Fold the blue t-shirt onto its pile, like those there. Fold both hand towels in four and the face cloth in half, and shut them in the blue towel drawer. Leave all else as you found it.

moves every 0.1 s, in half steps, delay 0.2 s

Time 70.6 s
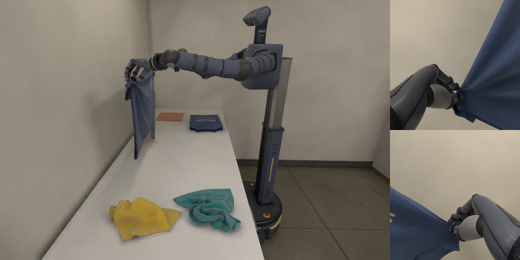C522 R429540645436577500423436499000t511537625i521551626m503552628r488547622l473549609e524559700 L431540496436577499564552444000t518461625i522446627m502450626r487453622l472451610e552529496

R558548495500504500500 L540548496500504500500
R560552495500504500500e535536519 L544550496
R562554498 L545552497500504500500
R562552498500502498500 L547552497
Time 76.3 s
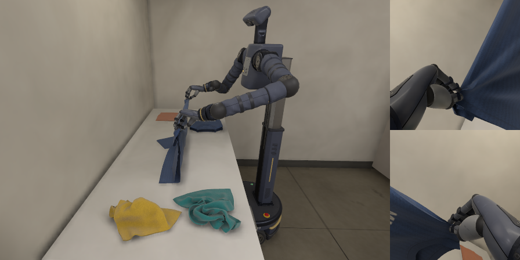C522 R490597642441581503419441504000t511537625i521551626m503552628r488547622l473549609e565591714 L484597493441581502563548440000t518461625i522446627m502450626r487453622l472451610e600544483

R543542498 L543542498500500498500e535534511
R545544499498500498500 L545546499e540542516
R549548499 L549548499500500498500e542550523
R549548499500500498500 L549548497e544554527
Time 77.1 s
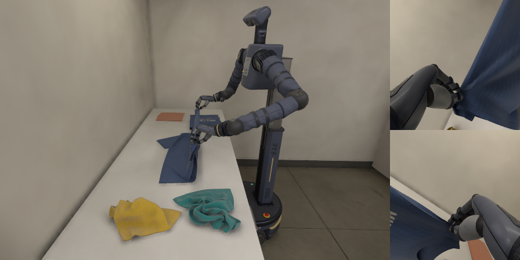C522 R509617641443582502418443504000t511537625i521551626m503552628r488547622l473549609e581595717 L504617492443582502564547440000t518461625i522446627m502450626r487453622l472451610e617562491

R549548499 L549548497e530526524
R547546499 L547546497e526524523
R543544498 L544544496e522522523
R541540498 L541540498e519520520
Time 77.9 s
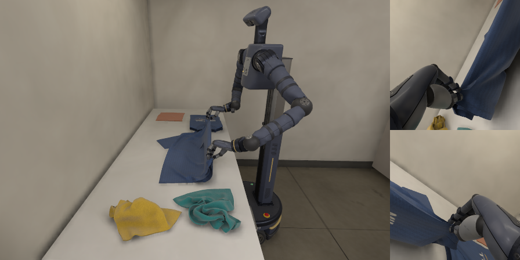C522 R528635640443582502418443504000t511537625i521551626m503552628r488547622l473549609e593596716 L522635491443582502565547439000t518461625i522446627m502450626r487453622l472451610e628572501

R514514501 L515514499
hold
hold
hold
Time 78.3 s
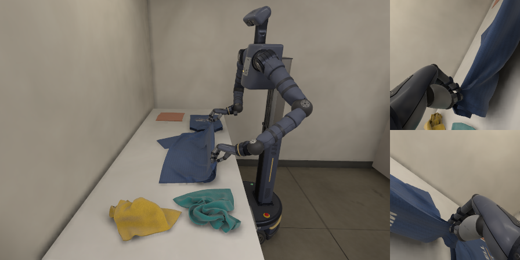C522 R532639640443582502418443504000t511537624i521551626m503552628r488547622l473549609e595597716 L526639491443582502565547439000t518461625i522446627m502450626r487453622l472451610e629574503

hold
hold
hold
hold
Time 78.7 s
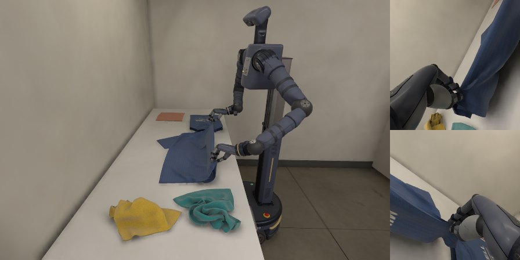C522 R532639640443582502418443504000t511537625i521551626m503552628r488547622l473549609e595597716 L526639491443582502565546439000t518461625i522446627m502450626r487453622l472451610e629574503

hold
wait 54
R510506502 L510504502502500502500
R520512502 L518510501
R528514501502500502500 L527516499
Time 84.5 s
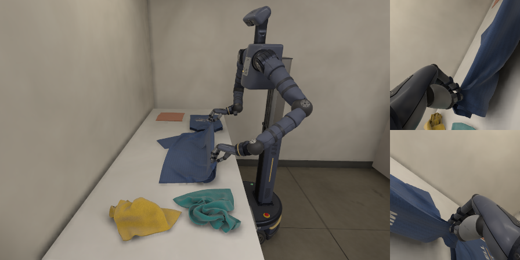C522 R532639640443582502418443504000t511537625i521551626m503552628r488547622l473549609e595597716 L526639491443582502564547439000t518461625i522446627m502450626r487453622l472451610e630574504

R533516500 L531516498500500502500
R535520499499500504500 L535520499499500504500e517522530
R537522497 L537522499501500504500
R539524498501498504500e511502494 L537524499501500504500
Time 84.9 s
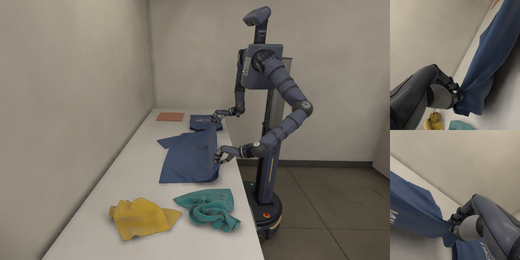C522 R538642640442581503419442504000t511537624i521551626m503552628r488547622l473549609e599597715 L532642491441581503564548440000t518461625i522446627m502450626r487453622l472451610e633577508

R539526499501500504500 L539526498499500504500
R539528499501500504500 L539528497499500504500
R541530500499500504500 L539530497501500504500
R539532499499500504500 L537530497501500504500
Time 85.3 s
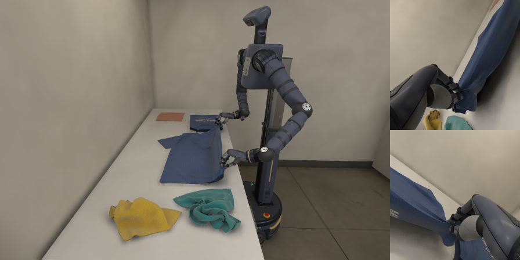C522 R546647639439579503421439503000t511537624i521551626m503552628r488547622l473549609e602598713 L540647491439579503562550440000t518461625i522446627m502450626r487453622l472451610e635580513

R535532499501500504500 L535532499499498504500
R533530498501500504500 L533530498499500504500e493524525
R531530500499500504500 L531530500501500504500e489524522
R526528501499500504500 L525528499501500504500
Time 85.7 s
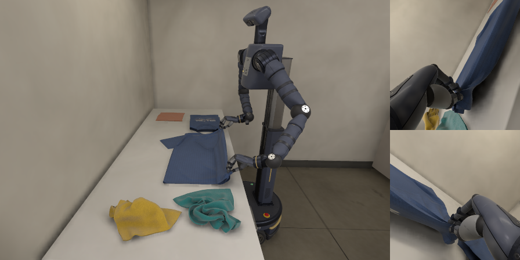C522 R554654639436577503423436503000t511537624i521551626m503552628r488547622l473549609e606599710 L548654490436577503561552440000t518461625i522446627m502450626r487453622l472451610e635585518

R525526499 L523526498499500504500
R520524500502500502500 L519522498
R516518499 L516520499500500502500
R508510500 L510512500
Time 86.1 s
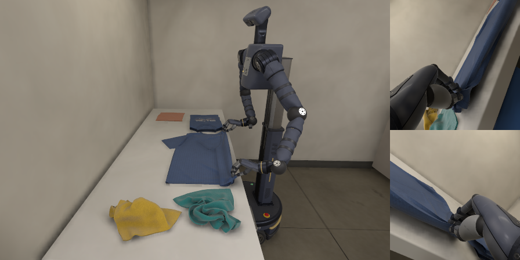C522 R559660639434575503425434503000t511537624i521551626m503552628r488547622l473549609e608600706 L553660490433575503559555440000t518461625i522446627m502450626r487453622l472451610e632588520

R504504501500500500500
R500500502
hold
hold
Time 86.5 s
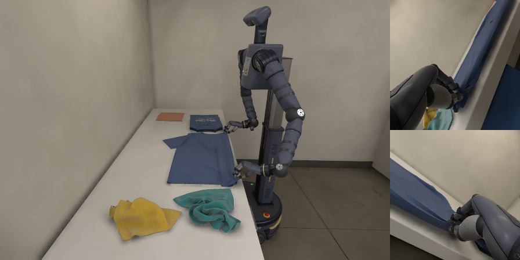C522 R561662639433575503425433503000t511537624i521551626m503552628r488547622l473549609e609600705 L555662490433574503558555440000t518461625i522446627m502450626r487453622l472451610e631588521

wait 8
Rt509545475i497476487m502483490r500501500 Lt504455473i496530485m503512493r500499500
Rt507528488i499490495m501495495r499509501l498508501 Lt501473486i498516493m502502496r499491501l498492501
Rt504499498i500512501m500511498r499524502l497519501 Lt498501497i499494499m501484500r499479502l498482501
Rt503481501i499521500m500523500r499522500l500526500 Lt497519499i499482499m499480499r500477501l500475500
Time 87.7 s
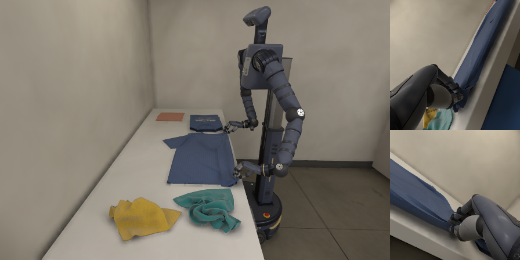C522 R561662639433575503425433503000t512537624i521551626m503552628r488547622l473549609e609600705 L555662490433574503558555440000t518461625i522446627m503449626r487453622l472451610e631588521

Rt503478501i498521500m501520499r501514499l502519499 Lt497523500i499480499m500483499r501486499l502482499
Rt501481501i499515499m501513499r501508498l502508499 Li500484499m500488500r501491498l502491499
Rt500494499i500505499m500503498r501505499l501503499 Lt499508500i500494499m500495500r500495499l501496499
Lt500501501i500499500r500496500
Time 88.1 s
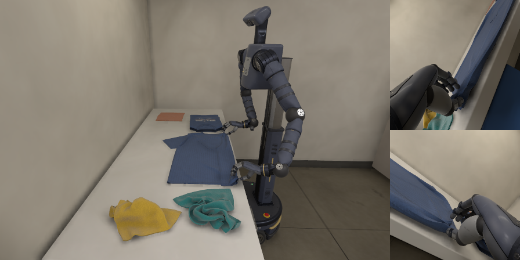C522 R561662639433575503425433503037t515521625i521572626m504574626r487570622l472575610e609600705 L555662490433574503558555440034t515478624i521428626m504429625r487430622l472426610e631588521

Rt500501500 Lt500499500i500501500
hold
hold
hold
hold
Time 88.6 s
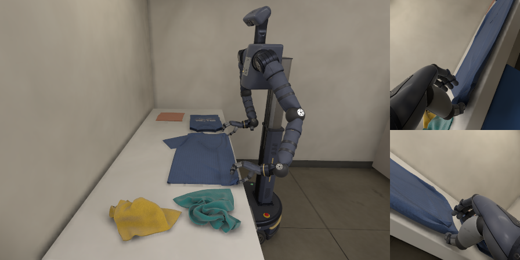C522 R561662639433575503425433503041t515519624i521574625m504575625r488575622l473577609e609600705 L555662490433574503558555440040t515481624i521426625m504426625r487425622l472423609e631588521

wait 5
R515480499 L515478499
R527462499 L529456499502500498500e544484513
R520460500499500494500 L520454500508500491500
R504468499498500487500 L504466499515500485500
R492472498499500485500 L493472496518500481500
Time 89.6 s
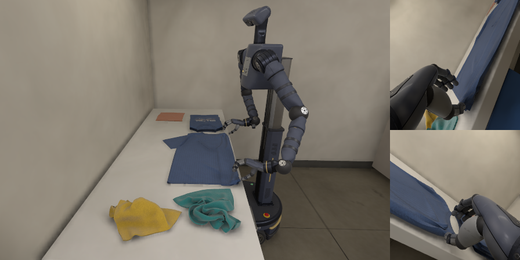C522 R564657639434575503425434503041t515519624i521574625m504575625r488575622l473577609e610599707 L558656490434575504559555441040t515481624i521426625m504426625r487425622l472423609e636586522

R490472498499500484500 L489476496520498481500
R492474498501500484500e492494519 L491476496520498481500
R494474499499500485500 L493472496518498481500
R494472499499500485500 L493472496518500479500
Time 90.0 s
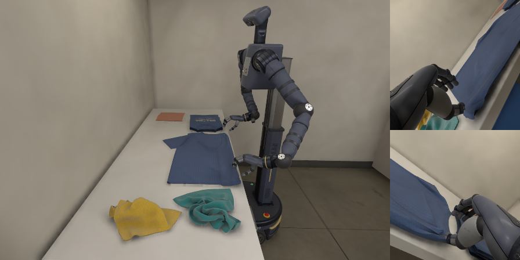C522 R563650638445583503417444503041t515519624i521574625m504575625r488575622l473577609e610597713 L557650489446583516568554450040t515481624i521426625m504426625r487425622l472423609e640580517

R490470498499500485500 L488472498518498481500
R467468493499500485500 L470468498509494483500
R441464488500500488500 L451464501499488484500e507466475
R427462486500500490500 L440462503493486484500e506460471
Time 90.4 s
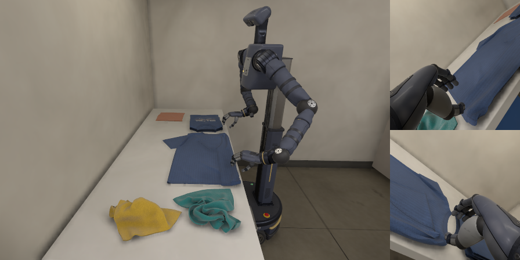C522 R560644637454589502411454504041t515519624i521574625m504575625r488575622l473577609e609596715 L554644489458587524576549457040t515481624i521426625m504426625r487425622l472423609e640574511

R427460486498500489500 L438460502491484484500
R429460486498500487500 L441460501491484484500
R429460486500500488500e452512483 L441460501493484484500
R427460486500500490500 L441462501493486484500
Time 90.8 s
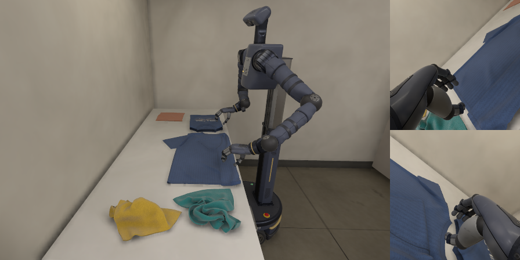C522 R545636635462593501408462504041t515519624i521574625m504575625r488575622l473577609e602598713 L542636489467593515586536464040t515481624i521426625m504426625r487425622l472423609e639565503

R425464485500500490500 L438464502492486486500
R418478484500500490500 L436476506496488489500e440434443
R410492482500500490500 L433492507498490491500
R406498482498500489500e431506466 L432500505498490491500
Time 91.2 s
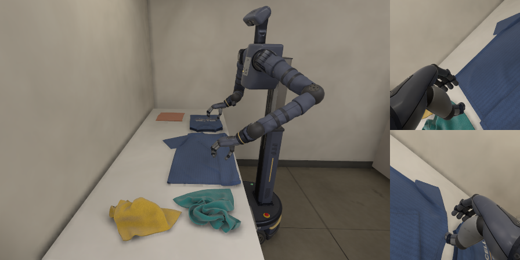C522 R529629631470595501405470504041t515519624i521574625m504575625r488575622l473577609e590601707 L529629489476597508593525472040t515481624i521426625m504426625r487425622l472423609e630551491

R408498482498500489500e431500468 L432498505500492492500
R420498484500500492500e443498470 L442498505499494494500
R435498487499500494500e454496475 L455498503499494496500
R443498489499500494500 L463498503499494496500e447484492
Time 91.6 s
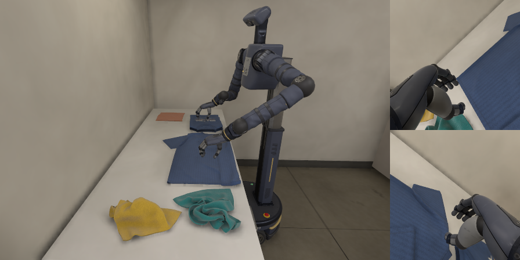C522 R510629627477597501403477504041t515519624i521574625m504575625r488575622l473577609e577601700 L515629490482598506596519477040t515481624i521426625m504426625r487425622l472423609e612542483

R445498489499500494500 L463498501499494496500e458496496
R443498489499500496500 L461500503499494496500e469510500
R441500488499500494500 L456500504499494494500e475522503
R431498487499500494500 L450498505497494493500
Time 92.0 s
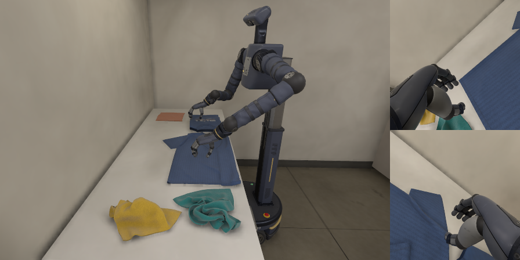C522 R498629625482598501402482504041t515519624i521574625m504575625r488575622l473577609e568600695 L507629491485599504597515481040t515481624i521426625m504426625r487425622l472423609e602540482

R418498484500500492500 L442500505497492493500
R408498482500500490500 L434500503498492491500
R406500482500500490500 L432500505498492491500
R406500482500500492500e435464457 L430498505500490492500
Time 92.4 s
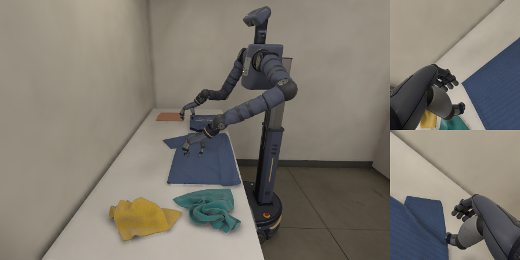C522 R481629621489599501401489504041t515519624i521574625m504575625r488575622l473577609e556597686 L495629491491600502599509486040t515481624i521426625m504426625r487425622l472423609e595551485

R406498482498500491500 L432500505500490492500
R406498482498500489500 L434498505497492493500
R406498482500500490500 L434498505497492493500
R427498486499500494500 L448498504497494493500
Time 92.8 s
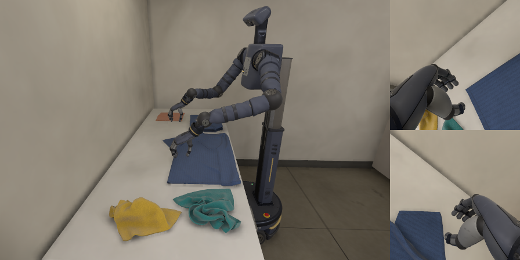C522 R461629617497600500400497504041t515519624i521574625m504575625r488575622l473577609e542589676 L480629492497600501600503493040t515481624i521426625m504426625r487425622l472423609e583561491

R465498493 L475500503
hold
hold
hold
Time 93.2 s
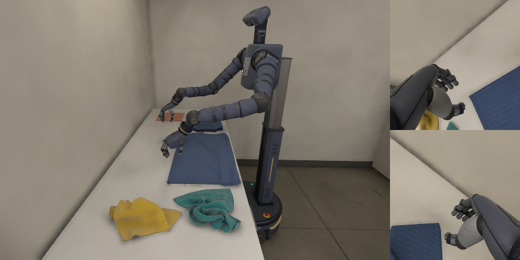C522 R451629615500600500400500504041t515519624i521574625m504575625r488575622l473577609e536583669 L473629493501600500600499495040t515481624i521426625m504426625r487425622l472423609e575564495

hold
hold
R496504499 L496502497
hold
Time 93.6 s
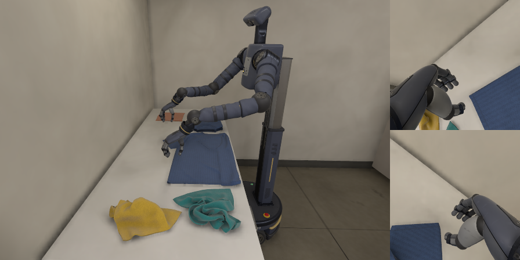C522 R452628615500600500400500504041t515519624i521574625m504575625r488575622l473577609e536583669 L474629493500600500600500495040t515481624i521426625m504426625r487425622l472423609e575564495

hold
R500498500 L502500502
hold
R500502500
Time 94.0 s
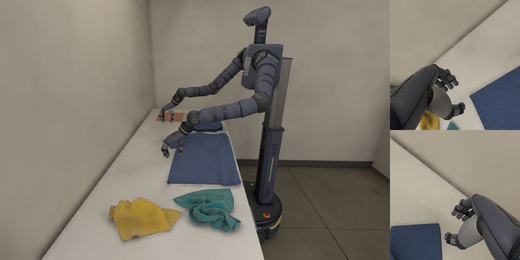C522 R451629615500600500400500504041t515519624i521574625m504575625r488575622l473577609e536583669 L473629493500600500600500495040t515481624i521426625m504426625r487425622l472423609e575564495

R500510500e498506502 L500508500e500506500
R500522502e498520502 L500522500e500522500
R500536502e500536502 L500538500e500536500
R500550500e500544500 L500550500e500546502
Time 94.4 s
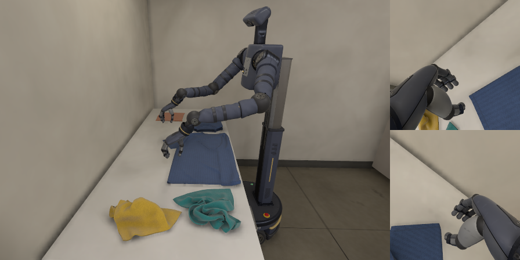C522 R451631615499600500400499504041t515519624i521574625m504575625r488575622l473577609e536584669 L473631493500600500600500495040t515481624i521426625m504426625r487425622l472423609e575566495

R500554500e500544498 L500552500e500548502
R500548500e500542498 L500548500e500544502
R502540500e500542500 L500540500e500540500
R502538500e500542500 L500538502e500540500
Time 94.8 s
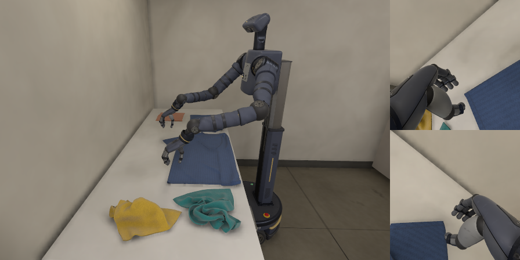C522 R451641615500600500400500504041t515519624i521574625m504575625r488575622l473577609e536591669 L473641493500600500600500495040t515481624i521426625m504426625r487425622l472423609e575574495

R500540500e500542500 L500540502e500542500
R500542500e500542500 L500540500e500542500
R500536500e500540500 L500536500e502540498
R500524502e498536502 L500524500e503532494
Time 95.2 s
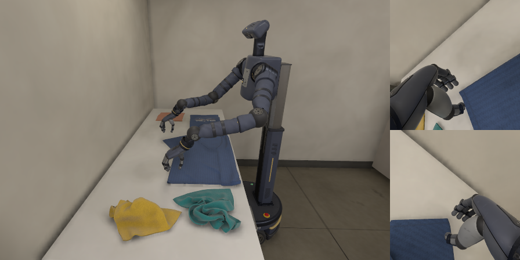C522 R451651615500600500400500504041t515519624i521574625m504575625r488575622l473577609e536603669 L473651493500600500600500495040t515481624i521426625m504426625r487425622l472423609e575585495

hold
hold
hold
hold
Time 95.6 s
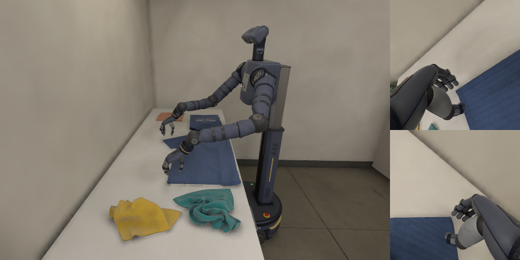C522 R451654615500600500400500504041t515519624i521574625m504575625r488575622l473577609e536608669 L473654493500600500600500495040t515481624i521426625m504426625r487425622l472423609e575589495

hold
R498518500 L494518497500498500500t500496500i500504500m500504500r500504500l500504500
R498534500 L489534494t501489499i500505500m500502500
R496542499 L487542493t500498500i500502500m500502500l500503500
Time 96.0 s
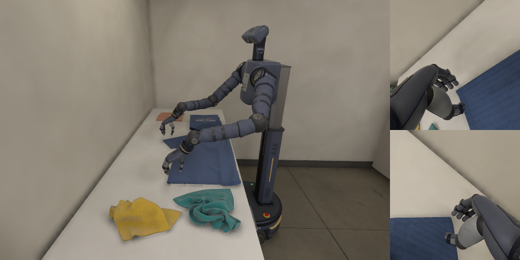C522 R451654615499600500400499504041t515519624i521574625m504575625r488575622l473577609e536607669 L473654493500600500600500496040t515481624i521426625m504426625r487425622l472423609e575589495

R496540499 L487538491t501491498i500505499m500503499
R498524502 L493522496t502480494i500512497m500507498
R500508502 L498506500t500498500i500502500m500501500
R500498500500500500500 Lt499509502i500495501
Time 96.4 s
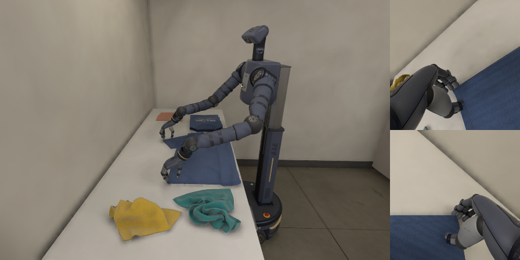C522 R450663615500600500400500504041t515519624i521574625m504575625r488575622l473577609e537608667 L470663491500600500600500496020t516468622i521434624m504431624r487429622l472427609e570593499

hold
R500500500 Lm500499501
hold
hold
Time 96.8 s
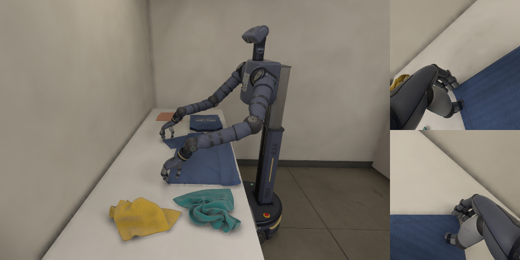C522 R450662615500600500400500504041t515519624i521574625m504575625r488575622l473577609e536608667 L471663491500600500600500496030t515475624i521430625m504430625r487429622l472427609e570593499

L500498500
R502498500
L500498500
hold
hold
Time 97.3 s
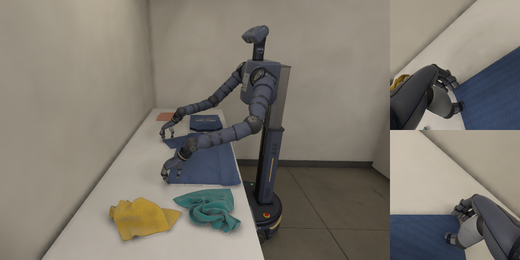C522 R450663615500600500400500504041t515519624i521574625m504575625r488575622l473577609e536608667 L471663491500600500600500496032t515476624i521429625m504430625r487429622l472427609e570593499

R500506502 L498506502
R500514502 L495514503
R500518502502498500500 L495516505
R500516502 L495516503
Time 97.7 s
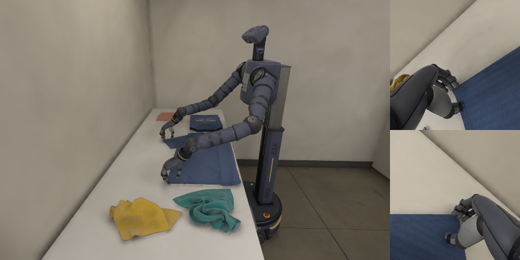C522 R450664615500600500400500504041t515519624i521574625m504575625r488575622l473577609e537608667 L470664491500600500600500496032t515476624i521429625m504430625r487429622l472427609e569594500

R500508502500500500500
hold
hold
L502500502
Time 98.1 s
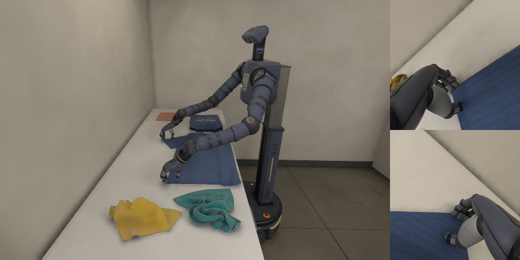C522 R450666616500600500400500504041t515519624i521574625m504575625r488575622l473577609e537608666 L469666492500600500600500496032t515476624i521429625m504430625r487429622l472427609e568595501

hold
hold
R500502500 L500504500
R502506500 L500506500
R500508500 L500508500
